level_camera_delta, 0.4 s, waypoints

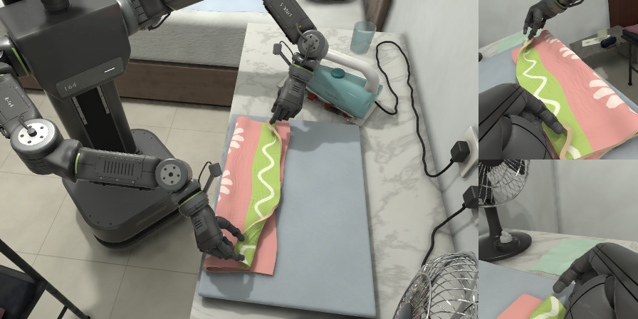R 1 727 335, 73 68 -11, -2 -14 -99, 20, tips 12 17 104, 13 62 106, 5 36 62, -8 35 54, -18 33 49. L 90 726 712, -38 92 6, 16 0 99, 18, tips 12 -18 105, 13 -61 106, 5 -36 62, -8 -34 56, -18 -33 49. Camera 1555, 0 79 61, 100 0 0

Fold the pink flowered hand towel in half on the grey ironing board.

R478428528501502514510t500492500i500508500m500500500r500500500l500500499 L467429512501500506509t500508500i500493500m500500500r500500500l500500500
